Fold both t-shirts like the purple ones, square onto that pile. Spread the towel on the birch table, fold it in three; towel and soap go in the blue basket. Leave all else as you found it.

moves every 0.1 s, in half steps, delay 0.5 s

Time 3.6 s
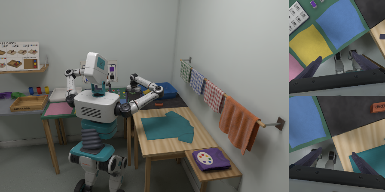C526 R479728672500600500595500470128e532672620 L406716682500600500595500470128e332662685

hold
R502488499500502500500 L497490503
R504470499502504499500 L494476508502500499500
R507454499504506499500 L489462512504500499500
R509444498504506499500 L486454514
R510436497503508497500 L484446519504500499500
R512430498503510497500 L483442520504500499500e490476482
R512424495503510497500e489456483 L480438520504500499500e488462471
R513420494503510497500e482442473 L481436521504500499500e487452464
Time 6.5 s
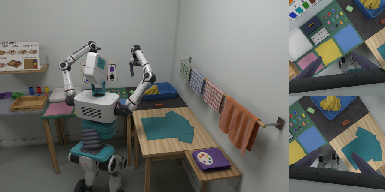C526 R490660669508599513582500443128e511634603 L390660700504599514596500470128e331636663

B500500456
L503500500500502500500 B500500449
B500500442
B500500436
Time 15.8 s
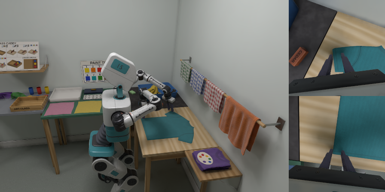C526 R502751647500600500518500402036e525677576 L572750679525594523568500426036e494666702

R502522496 L502522490
R502518499 L502518496
R502514499 L502514499
R500508500 L500508500e503510503
Le501508504
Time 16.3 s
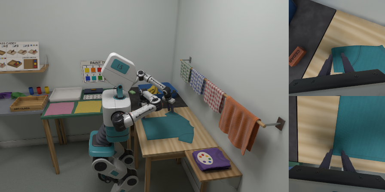C526 R502753647500600500518500402030e526678576 L572752678525594523568500426036e495667702

hold
hold
R500506500500500500495 L500504500500498500494
hold
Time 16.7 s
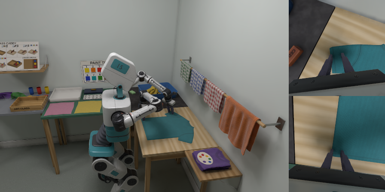C526 R503757646500600500518500402030e526680575 L572756677525594523568500426036e496668701

hold
hold
hold
hold
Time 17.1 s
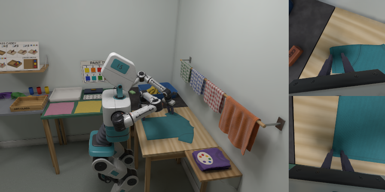C526 R503757646500600500518500402030e526680576 L572756677525594523568500427036e496669701

R500506500500500500497 L498504501498500501496
L500504500
R500506497500500500495 L503504497500500500495
hold
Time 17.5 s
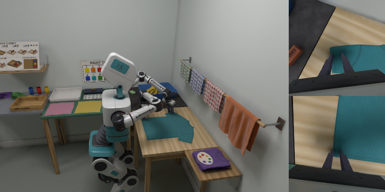C526 R503757646500600500518500402025e526680576 L572756677525594524568500427030e496669701

R502506496500500500497 L503504497500500500496
R500506494 L505504496
R500506494500500500496 L505504496498500501495
R502506493 L505504496
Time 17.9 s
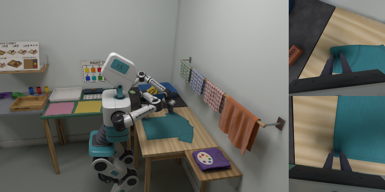C526 R503757646500600500518500402018e526680576 L573756677525594523568500427022e496669701

R502506493500500500497 L503504495500500500497
R502506493 L503504495
R500506494498500501497 L503504497500502500497
R500506494 L503504497
